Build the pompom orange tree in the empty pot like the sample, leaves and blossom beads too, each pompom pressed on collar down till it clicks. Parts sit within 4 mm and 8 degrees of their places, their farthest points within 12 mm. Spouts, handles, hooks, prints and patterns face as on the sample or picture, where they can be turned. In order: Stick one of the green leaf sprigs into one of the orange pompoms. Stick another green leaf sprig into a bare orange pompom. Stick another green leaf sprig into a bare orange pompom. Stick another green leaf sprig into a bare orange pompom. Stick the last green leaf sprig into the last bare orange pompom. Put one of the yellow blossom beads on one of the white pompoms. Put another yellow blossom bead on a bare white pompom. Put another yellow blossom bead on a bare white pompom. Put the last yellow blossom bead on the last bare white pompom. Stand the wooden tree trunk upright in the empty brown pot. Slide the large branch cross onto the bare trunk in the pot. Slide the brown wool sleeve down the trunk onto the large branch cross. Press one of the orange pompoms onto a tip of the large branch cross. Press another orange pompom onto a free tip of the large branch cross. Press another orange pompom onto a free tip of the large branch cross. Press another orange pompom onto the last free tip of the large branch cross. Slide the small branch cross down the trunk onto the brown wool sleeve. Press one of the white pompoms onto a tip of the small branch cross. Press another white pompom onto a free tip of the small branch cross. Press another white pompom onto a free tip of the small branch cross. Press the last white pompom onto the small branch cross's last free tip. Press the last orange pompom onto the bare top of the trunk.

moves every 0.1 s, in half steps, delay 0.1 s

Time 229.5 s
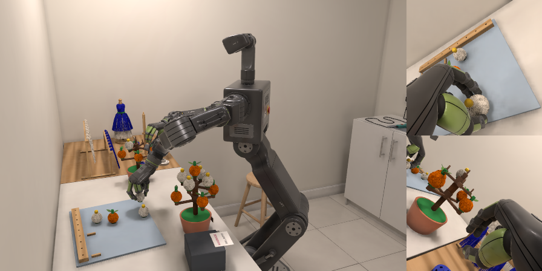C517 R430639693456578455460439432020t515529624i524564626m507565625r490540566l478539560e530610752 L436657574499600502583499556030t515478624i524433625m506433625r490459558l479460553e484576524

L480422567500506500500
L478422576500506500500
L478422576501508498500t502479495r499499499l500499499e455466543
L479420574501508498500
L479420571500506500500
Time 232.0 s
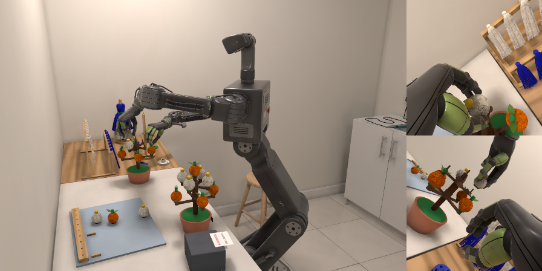C517 R430639693456578455460439432020t515529624i524564626m507565625r490540566l478539560e530610753 L410615651501600502595498532033t515480625i524432626m506432626r490457556l478458551e454558584

hold
L501498496
hold
hold
hold
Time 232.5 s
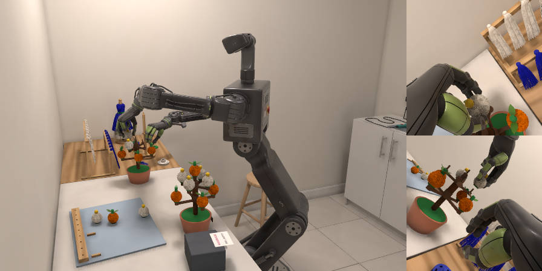C517 R430639693456578455460439432020t515529624i524564626m507565625r490540566l478539560e530610753 L410615651501600502595498532033t515480625i524432625m506432625r490457556l478458551e454558584

L497502492503500497500
L492508488505500494500
L493512489507500495500
L500512494
L504514501499500502500
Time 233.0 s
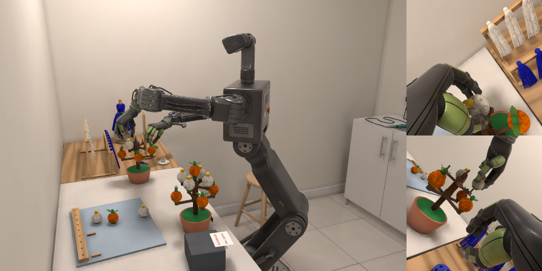C517 R430639693456578455460439432020t515529624i524564626m507565625r490540566l478539560e530610753 L408617649504600505595494532033t515480625i524432625m506432625r490457556l478458551e454560582

L508516506495500503500
L509518508493500505500
L508518506492500506500
L506520505
L506522500497500500500t501477494m500511496
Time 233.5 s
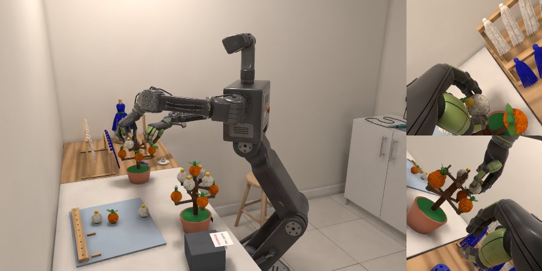C517 R430639693456578455460439432020t515529624i524564626m507565625r490540566l478539560e530610753 L409621651500600500595500532033t516480625i524432626m506432625r490457556l478458551e453562585

L504520495t501475493i498513496m500512496
L505514494t501472492i497516495m500514495
L504502493500500497500t501471492m500515495e501494498
L501490490504500495500
L499488492m499515495
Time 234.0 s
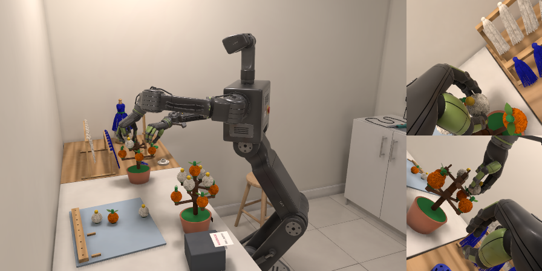C517 R430639693456578455460438432020t515529624i524564626m507565625r490540566l478539560e530610753 L409622651501600500595499532033t516479624i524432625m507431625r490457556l478458551e453562586

hold
hold
hold
Lt501477494i499512497m500511496
Lt500492499i500504499m500504499
Lt500501500i500499500m500499500
